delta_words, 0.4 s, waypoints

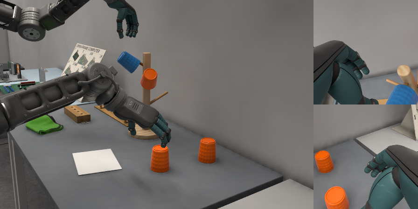R -13 324 848, 17 86 48, 94 0 -35, 82, tips 15 -2 124, 21 95 126, 4 95 126, -13 96 121. L -107 80 1236, 3 100 1, -57 2 -82, 49, tips 15 -15 124, 21 -79 125, 4 -79 125, -12 -80 122. Base. Camera 1262, 1 27 96, 100 -2 0

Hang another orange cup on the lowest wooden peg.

R down 2 near 1 tipnear 1 open 1t500500500m500500500r500500500 L right 73 down 31 near 18 tipnear 1 ccw 27 tipleft 1t500500500i500500500m500500500r500500500 B500500500
